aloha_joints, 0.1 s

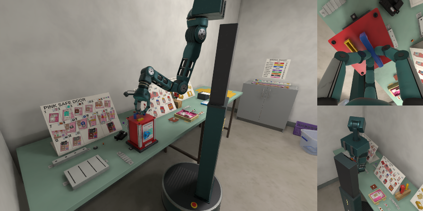R joints -58 11 111 22 -91 137, 274 355 212, 14 -1 -99, 26 -96 5, 4, tips 0 -6 148, 16 9 152, -5 3 149. Torso joints 826. Base. Camera -203 1007 559, 45 -82 -35, -88 -48 1
[-1.013, 0.200, 1.935, 0.387, -1.582, 2.385, 0.03, 0.000, -0.006, 0.148, 0.016, 0.009, 0.152, -0.005, 0.003, 0.149, 0.826, 0.000, 0.000, 0.000]

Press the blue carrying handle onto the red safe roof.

[-1.014, 0.192, 1.894, 0.387, -1.540, 2.368, 0.24, 0.000, 0.018, 0.129, -0.026, -0.015, 0.112, 0.028, -0.016, 0.114, 0.826, 0.000, 0.000, 0.000]
